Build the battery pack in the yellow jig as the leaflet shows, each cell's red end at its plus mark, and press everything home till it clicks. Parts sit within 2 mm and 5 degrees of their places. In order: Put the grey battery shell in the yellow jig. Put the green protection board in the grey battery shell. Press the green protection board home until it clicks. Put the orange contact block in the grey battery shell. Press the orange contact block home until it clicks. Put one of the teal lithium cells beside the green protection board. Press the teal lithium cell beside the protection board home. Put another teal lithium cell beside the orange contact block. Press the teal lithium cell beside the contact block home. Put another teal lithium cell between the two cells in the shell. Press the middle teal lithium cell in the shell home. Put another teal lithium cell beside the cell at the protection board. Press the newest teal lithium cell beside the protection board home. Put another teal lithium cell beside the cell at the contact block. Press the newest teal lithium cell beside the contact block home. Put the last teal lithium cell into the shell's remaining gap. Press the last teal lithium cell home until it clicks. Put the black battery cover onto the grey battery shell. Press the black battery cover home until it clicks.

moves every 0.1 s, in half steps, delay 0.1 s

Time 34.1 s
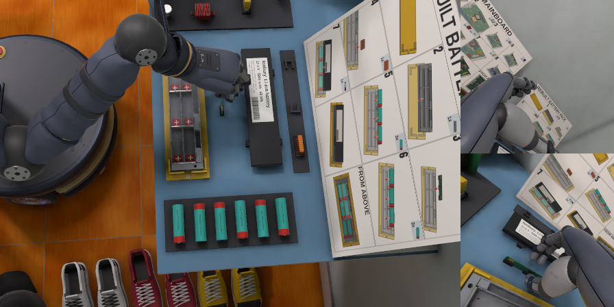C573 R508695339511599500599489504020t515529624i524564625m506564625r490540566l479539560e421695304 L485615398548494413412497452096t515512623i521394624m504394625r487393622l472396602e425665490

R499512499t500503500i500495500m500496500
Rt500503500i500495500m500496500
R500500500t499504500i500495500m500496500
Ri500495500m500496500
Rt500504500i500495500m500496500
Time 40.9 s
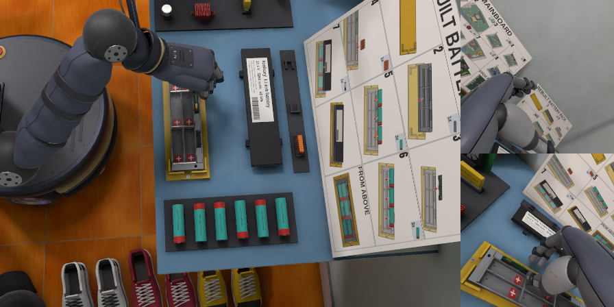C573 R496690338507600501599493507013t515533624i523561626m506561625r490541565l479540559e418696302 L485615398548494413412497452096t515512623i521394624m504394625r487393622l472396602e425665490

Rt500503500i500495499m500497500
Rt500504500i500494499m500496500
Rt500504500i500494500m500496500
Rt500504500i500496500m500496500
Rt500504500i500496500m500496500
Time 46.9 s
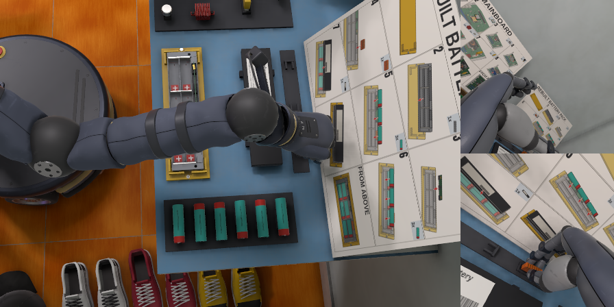C573 R543691312506600501599494508003t515537625i525553626m506555625r490541562l479539556e443674300 L486615398548494413412497452096t515512623i521394624m504394625r487393622l472396602e425665490

R418458502r500500497l500500498
R389476503r500500497l500500498
R375492503
R374504504r500501497l500501498
R385514505
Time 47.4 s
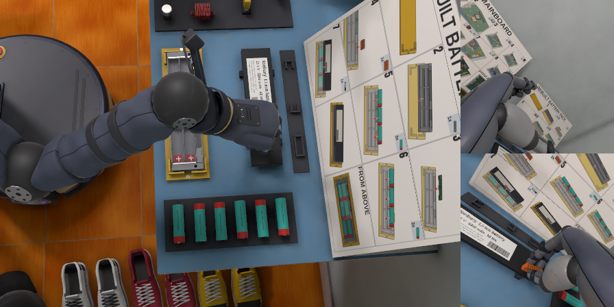C573 R514685313507600500599493508002t514537625i524553626m506555625r490541558l479540553e426686292 L485615398548493413412497452096t515512623i521394624m504394625r487393622l472396602e425665490

R404522504
R432528502r500501499l500501499
R457528501500502503500
R482518501
Rr499501499l500501499
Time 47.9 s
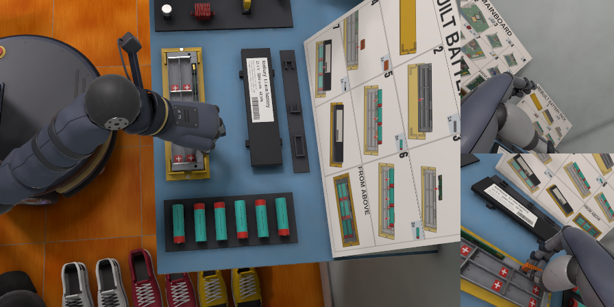C573 R498691313506600500600494507002t514537625i524553626m506555625r490542557l478541551e412693288 L485615398548494413412497452096t515512623i521394624m504394625r487393622l472396602e425665490

hold
R499500501
hold
R500502500503510503500
R501502499504518504500
R504502499501514501500
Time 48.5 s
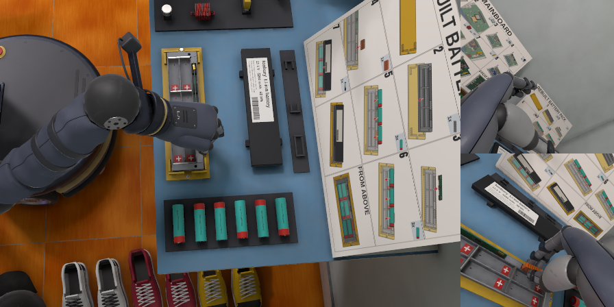C573 R498692313504600501600496502002t514537625i524553626m506555625r490543556l478542551e413694290 L485615398548494413412497452096t515512623i521394624m504394625r487393622l472396602e425665490

R501504499
R503506497
R504508496e498504507
R501510499
R499512501
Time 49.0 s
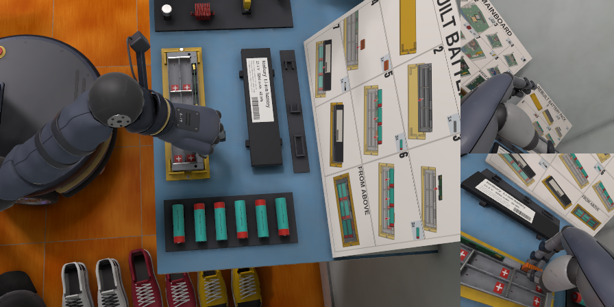C573 R499693313504600502600496498002t514537625i524553626m506555625r490543556l478542551e413695291 L485615398548493413412497452096t515512623i521394624m504394625r487393622l472396602e425665490

hold
hold
hold
Rt503514496i498492497m500493497
Rt501505499i499497499m500498499
Rt500499500i500501500m500501500
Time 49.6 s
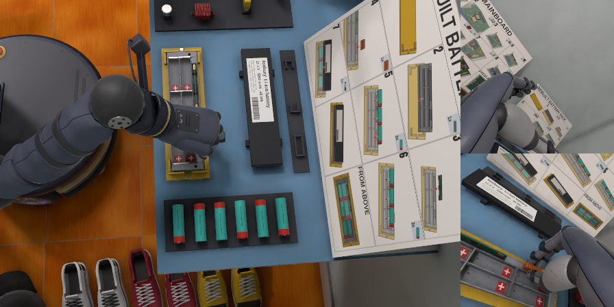C573 R499694313504600501600496498003t514536625i524553626m506555625r490543556l478542551e412695291 L485615398548493413412497452096t515512623i521394624m504394625r487393622l472396602e425665490

Rt500498500i500502500m500502500
Rt500497500i500504500m500503500
Rt500496500i500504500m500504500
Rt501494500i500509500m500506500r500500503l501498503
Rt501497499i500507499r500499504l501497505
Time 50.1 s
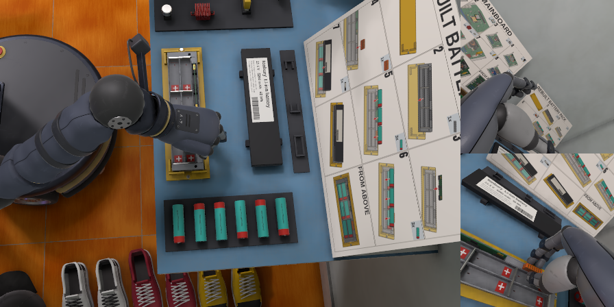C573 R499694313504600501600496498012t514532625i524558626m506559625r490543556l478542551e412695291 L485615398548494413412497452096t515512623i521394624m504394625r487393622l472396602e425665490

Rr500498507l500499503
Ri500501500r500499504l500499505
R499498501t500501500r500501504
R499484501r500500502l501499504
R500472500500498500500r500500502
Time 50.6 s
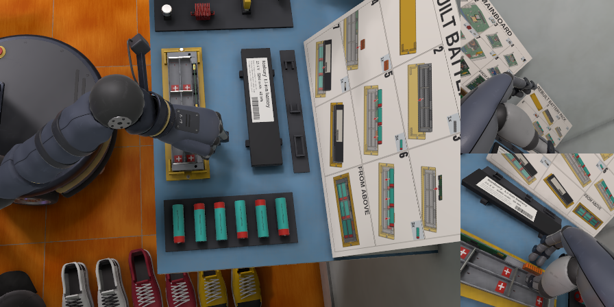C573 R498694313504600501600496498018t515530624i524563626m506563625r490542563l478539558e413695291 L485615398548494413412497452096t515512623i521394624m504394625r487393622l472396602e425665490

R493478498500494503500
R485490498498490504500r500499501
R482498498498488504500r500499501
R483506499498488504500
R492512500498494504500r500500501
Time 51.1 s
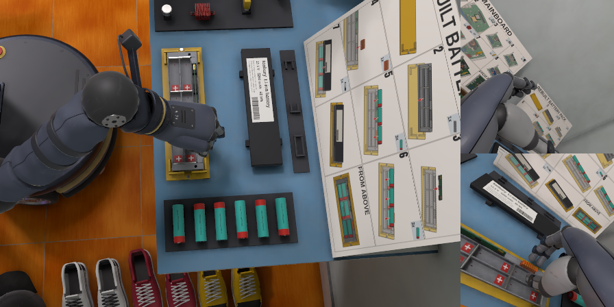C573 R495690313501600501600499506018t515530624i524563626m506563625r490540565l479539559e413693289 L485615398548493413412497452096t515512623i521394624m504394625r487393622l472396602e425665490

R497518500
R500526500
R499536499i500501500
R497536500
R496532498m500502501
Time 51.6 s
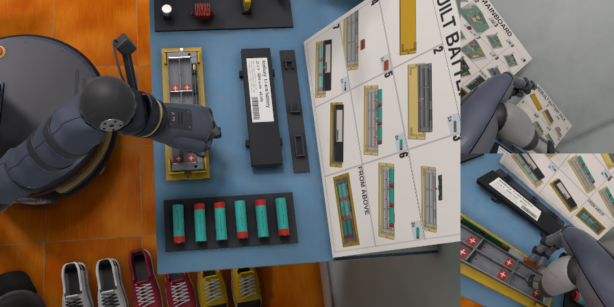C573 R495692313503600500600497507016t515530624i524561625m506561624r490540566l479539559e411694289 L485615399548493413412497452096t515512623i521394624m504394625r487393622l472396602e425665490

R496516498i500503501m500503502
R496498498
R499484499i500503501
R500474500i500501501
R499478501i500499500
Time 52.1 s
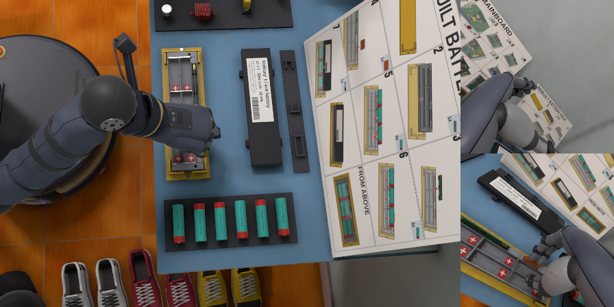C573 R494690312500600500600500507019t515530624i524565626m506564626r490540566l479539559e414692288 L486615398548494413412497452096t515512623i521394624m504394625r487393622l472396602e425665490

Rm500499499
hold
hold
Rt500499500i500502500
Rt500490502i499512503m499492494
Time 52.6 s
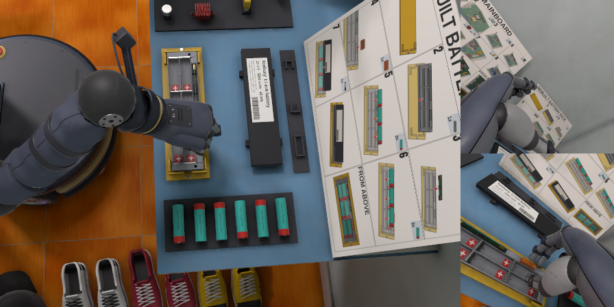C573 R494688313500600500600500507018t515530624i524563625m506563625r490540566l479539559e415692288 L485615398548494413412497452096t515512623i521394624m504394625r487393622l472396602e425665490

Rt500475502i498528502m499482477
Rt500464500i495534499m500482462
Rt500467497i495529496m501491461
Ri494516496m501497476
hold
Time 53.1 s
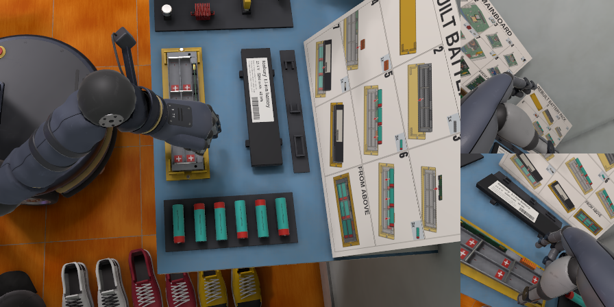C573 R494688313500600500600500507065t515493625i519602625m506544583r490540566l479539559e415692288 L485615398548494413412497452096t515512623i521394624m504394625r487393622l472396602e425665490

Rm500499494
hold
R499498493500490494500t500506501i499496501m500501497
R495496480501474486500
R492494467500460479500t500505501i499496501
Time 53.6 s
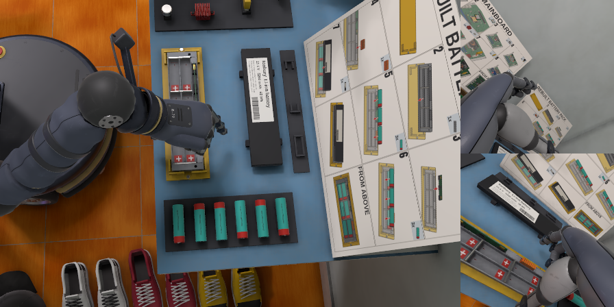C573 R494688312503600500599497513067t515491624i515603625m506543574r490540566l479539559e411692286 L485615398548493413412497452096t515512623i521394624m504394625r487393622l472396602e425665490

R488494457497448473500i500497501
R488494454494442470500e440496458
R489496453492442470500e448492464
R489498453487442468500e455488465
R488498454483442467500e463486469
